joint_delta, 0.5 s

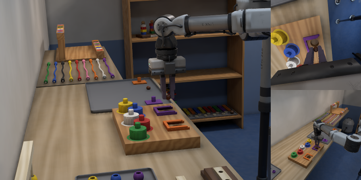R joints -88 99 88 119 81 87 58, 616 198 93, 0 0 -100, -100 -1 0, 15. Torso joints 671. Base. Camera 920 1574 481, -14 -96 -25, -99 15 -5

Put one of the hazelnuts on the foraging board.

R456486517349513514702495 B500500500
